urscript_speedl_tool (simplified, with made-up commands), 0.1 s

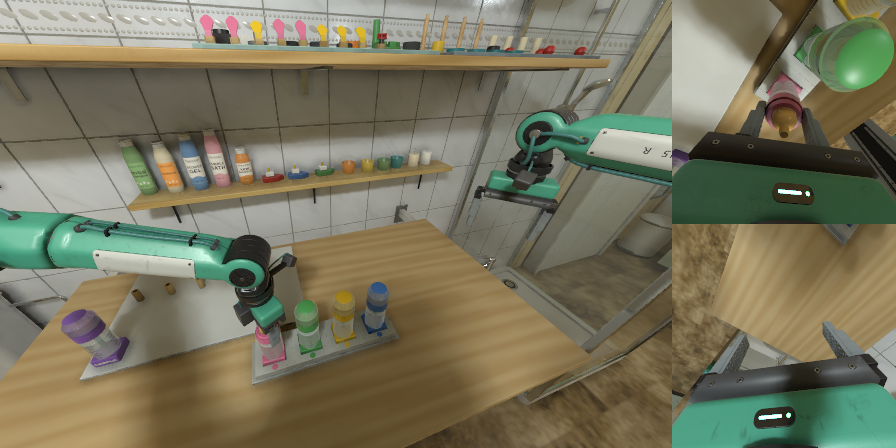R 377 291 427, 0 100 0, -87 0 49, 110. L -154 476 289, -1 100 0, 70 0 -71, 52. Base. Camera 1459, 0 55 83, 100 0 0

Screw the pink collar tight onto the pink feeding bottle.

right: speedl(in_tool([0.000, 0.000, 0.000, 0.00, 0.00, 0.00]), a=5)
right: rq_move(0)
left: speedl(in_tool([-0.001, -0.002, -0.005, 0.01, 0.00, 0.29]), a=5)
left: rq_move(160)
set_base([0.000, 0.000, 0.00])
